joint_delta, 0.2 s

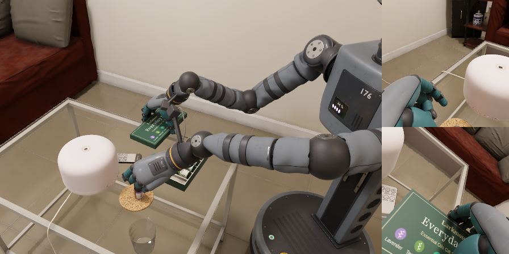R joints 30 24 -2 94 -3 -98 43, 505 -358 79, -2 -1 -100, 65 -76 -1, 94, tips 15 -9 124, 21 100 125, 4 100 126, -13 100 122, -28 96 106. L joints 92 -3 -117 55 60 -33 113, 623 -127 124, 16 -55 -82, -97 -24 -2, 33, tips 15 -14 124, 15 -80 126, 6 -44 74, -10 -40 66, -21 -39 60. Torso joints 451. Camera 711 427 739, -30 -71 -63, -94 35 4

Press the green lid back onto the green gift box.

R467458462594458427537485t499525503i500485502m500490501r500496501l500500500 L529603543612481472480501t500499500i500500500m500500500r500500499l500500500
